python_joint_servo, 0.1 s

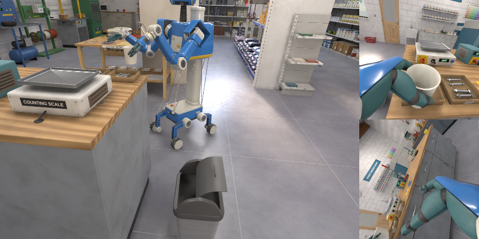R joints 7 40 26 110 -89 60 -105, 558 -327 1021, 32 94 12, 90 -26 -36, 96, tips 15 -12 123, 21 106 124, 4 106 125. L joints 47 23 14 96 4 -88 71, 729 336 1025, 65 -38 -66, -50 -87 0, 70, tips 15 -7 125, 21 -92 125, 4 -92 125. Torso joints 489. Base. Camera 1341 1623 1314, -54 -69 -48, -79 61 2
right.servo_j([0.127, 0.696, 0.456, 1.924, -1.548, 1.042, -1.839])
right.gripper.move(0.096)
right.move_thumb(0.015, -0.012, 0.123)
right.move_index(0.021, 0.106, 0.124)
right.move_middle(0.004, 0.106, 0.125)
left.servo_j([0.812, 0.400, 0.241, 1.677, 0.078, -1.544, 1.247])
left.gripper.move(0.070)
left.move_thumb(0.015, -0.007, 0.125)
left.move_index(0.021, -0.092, 0.125)
left.move_middle(0.004, -0.092, 0.125)
torso.move(0.489)
base.move(0.000, 0.000, 0.000)

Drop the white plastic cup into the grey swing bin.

right.servo_j([0.130, 0.695, 0.453, 1.916, -1.548, 1.043, -1.842])
left.servo_j([0.815, 0.399, 0.238, 1.669, 0.075, -1.540, 1.248])
left.gripper.move(0.055)
left.move_thumb(0.017, -0.020, 0.124)
left.move_index(0.020, -0.085, 0.126)
left.move_middle(0.004, -0.088, 0.125)
base.move(-0.031, 0.007, 0.032)
